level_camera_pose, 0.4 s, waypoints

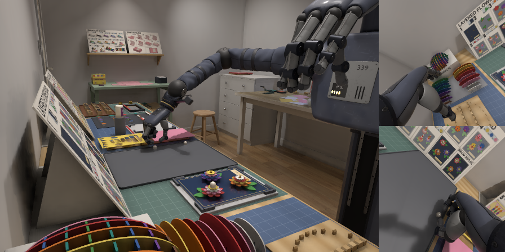R -119 323 923, 0 100 0, -80 0 -59, 11, tips 17 28 107, 18 65 108, 6 44 74, -10 40 66, -22 39 60. L 179 30 369, 0 100 0, 88 0 48, 96, tips 15 12 123, 21 -106 124, 4 -106 125, -13 -107 122, -28 -104 102. Base. Camera 345, 0 26 96, 100 -2 0
R470581481500600500420500441011t500500500i500500500m500500500r500500500l500500500 L545507342500600500588500548096t500500500i500500500m500500500r500500500l500500500 B500500500

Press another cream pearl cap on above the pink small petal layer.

R469584480500600500420500440011m500500499 L544508342
